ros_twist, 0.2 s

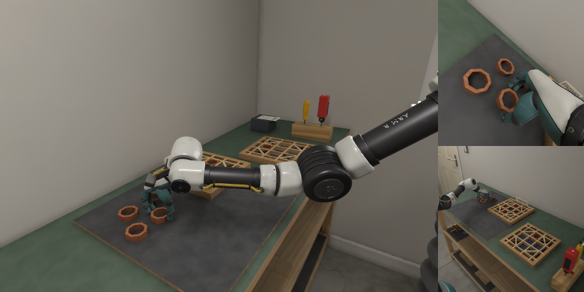R 594 -508 30, 0 0 -100, 70 -72 0, 60, tips 15 9 124, 23 84 126, 6 84 125, -10 40 66, -21 39 59. Base. Camera 544 133 469, -18 -91 -36, -98 20 -2

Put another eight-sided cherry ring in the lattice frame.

twist: {linear: {x: 0.000, y: 0.000, z: 0.000}, angular: {x: 0.00, y: 0.00, z: 0.00}}
gripper: {position: 0.056}
thumb: {thumb_x: 0.005, thumb_y: 0.028, thumb_z: 0.000}
index: {index_x: -0.003, index_y: -0.019, index_z: -0.002}
middle: {middle_x: -0.005, middle_y: -0.013, middle_z: 0.000}
ring: {ring_x: 0.000, ring_y: 0.000, ring_z: 0.000}
little: {little_x: 0.000, little_y: 0.000, little_z: 0.000}
cmd_vel: {linear: {x: 0.000, y: 0.000}, angular: {z: 0.00}}
